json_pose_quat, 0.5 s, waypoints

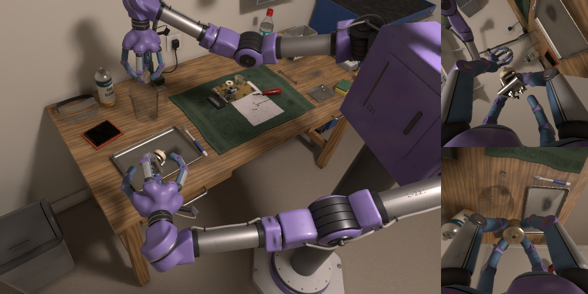R 692 -566 258, 4 12 -99, 32 94 13, 41, tips 0 -31 178, 30 1 178, 0 29 178, -31 1 177. L 731 -131 264, -7 -99 -10, -26 12 -96, 38, tips 0 27 176, 60 0 179, -2 -30 178, -59 0 178. Camera 782 438 993, -27 -61 -75, -95 30 10
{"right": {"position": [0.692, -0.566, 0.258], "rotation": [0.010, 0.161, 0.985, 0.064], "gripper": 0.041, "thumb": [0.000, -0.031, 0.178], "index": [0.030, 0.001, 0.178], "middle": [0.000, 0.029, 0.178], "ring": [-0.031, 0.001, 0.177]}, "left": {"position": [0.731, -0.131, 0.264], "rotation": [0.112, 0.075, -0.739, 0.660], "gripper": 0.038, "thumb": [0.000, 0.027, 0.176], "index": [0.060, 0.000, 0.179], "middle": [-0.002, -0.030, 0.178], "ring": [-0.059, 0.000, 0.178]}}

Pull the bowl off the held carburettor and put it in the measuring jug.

{"right": {"position": [0.693, -0.620, 0.243], "rotation": [-0.001, 0.248, 0.969, 0.000], "gripper": 0.026, "thumb": [0.000, 0.002, 0.158], "index": [-0.015, 0.001, 0.147], "middle": [0.001, -0.014, 0.148], "ring": [0.014, -0.002, 0.146]}, "left": {"position": [0.733, -0.132, 0.269], "rotation": [-0.076, -0.154, -0.749, 0.639], "gripper": 0.023, "thumb": [0.000, -0.001, 0.160], "index": [0.059, 0.000, 0.179], "middle": [-0.001, 0.021, 0.135]}}
